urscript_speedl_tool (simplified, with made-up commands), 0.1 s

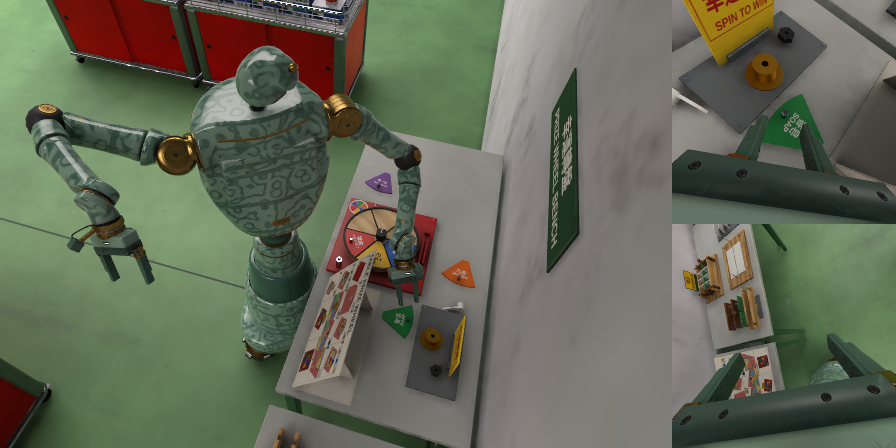R -478 997 555, 21 84 -50, -89 38 26, 110. L 275 1417 710, 15 76 -63, -97 0 -23, 44. Base. Camera 1501, 2 81 59, 100 -2 0

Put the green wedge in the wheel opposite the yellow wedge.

right: speedl(in_tool([0.000, 0.000, 0.000, 0.00, 0.00, 0.00]), a=5)
right: rq_move(0)
left: speedl(in_tool([-0.006, 0.005, 0.078, 0.00, 0.00, 0.00]), a=5)
left: rq_move(153)
set_base([0.000, 0.000, 0.00])
